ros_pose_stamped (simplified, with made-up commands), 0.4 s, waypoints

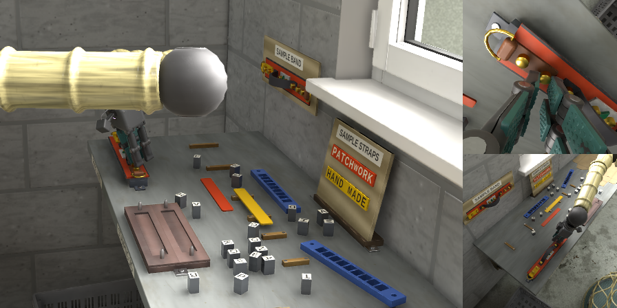R 590 7 54, 33 9 -94, -25 97 0, 13. Camera 88 -1552 612, 41 86 -32, 91 -42 4
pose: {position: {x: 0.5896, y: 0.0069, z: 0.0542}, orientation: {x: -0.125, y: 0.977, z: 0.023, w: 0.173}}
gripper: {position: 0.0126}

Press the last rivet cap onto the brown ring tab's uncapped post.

pose: {position: {x: 0.5897, y: 0.0067, z: 0.0471}, orientation: {x: -0.122, y: 0.978, z: 0.021, w: 0.169}}
gripper: {position: 0.0000}
